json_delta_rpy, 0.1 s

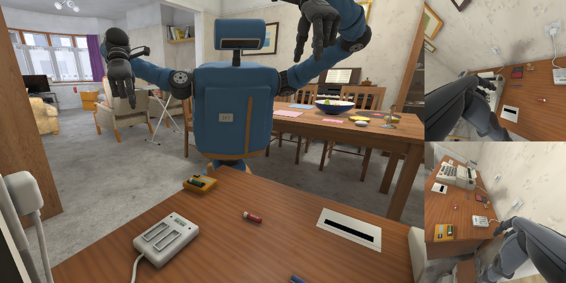R 418 -400 1013, 1 8 -100, 99 11 2, 53, tips 17 -3 124, 27 89 124, 6 44 75, -13 40 67. L 568 80 1137, -1 -3 -100, -100 2 1, 71, tips 17 13 122, 29 -105 124, 6 -44 75, -13 -40 67. Camera 1079 -221 1108, -94 11 -33, 12 99 -1

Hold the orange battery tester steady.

{"right": {"position": {"x": 3.6, "y": 9.1, "z": -4.3}, "rotation": {"roll": 1.6, "pitch": -1.4, "yaw": 6.2}, "grip": 0.43, "thumb": {"thumb_x": 0.1, "thumb_y": 3.9, "thumb_z": -5.2}, "index": {"index_x": -0.5, "index_y": -5.5, "index_z": -8.1}}, "left": {"position": {"x": -2.0, "y": -11.8, "z": -11.6}, "rotation": {"roll": -2.0, "pitch": 0.5, "yaw": -1.2}}}
